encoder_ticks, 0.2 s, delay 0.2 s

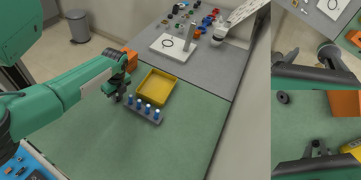R joints 94 30 -108 104 -91 74 -69, 547 -102 15, -1 0 -100, 61 79 -1, 23. L joints 120 70 -94 110 108 -109 42, 478 403 305, 0 0 -100, 0 -100 0, 110. Torso joints 532. Camera 686 -494 582, -10 62 -78, 98 19 3
3116,2395,817,3233,1018,2886,1262,23,3412,2849,979,3294,3279,807,2524,110,532

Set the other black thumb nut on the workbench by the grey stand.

3115,2394,816,3233,1017,2885,1263,38,3412,2849,979,3293,3279,806,2524,110,532
